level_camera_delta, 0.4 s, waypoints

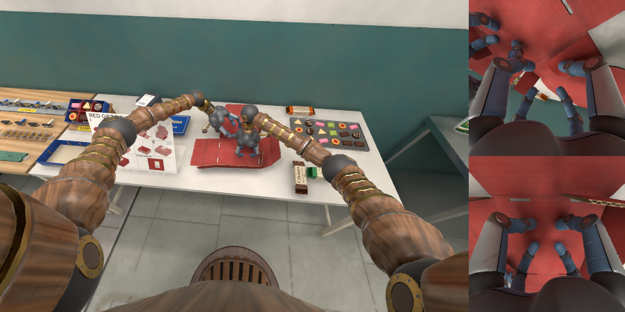R 71 815 602, 1 100 1, -73 2 -68, 58, tips 0 -41 177, 37 -1 176, 0 37 176, -37 -1 176. L -8 770 728, 64 77 -2, -77 64 3, 70, tips 0 44 179, 45 0 179, 0 -45 179, -44 0 179. Base. Head 5 55. Camera 1683, 0 82 57, 100 0 0

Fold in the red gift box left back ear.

R499512497498500501510t500497502i506501503m500506502r494501502 L503510500500500496501t500500500i500500500m499500500r500500500 B500500500 E500500
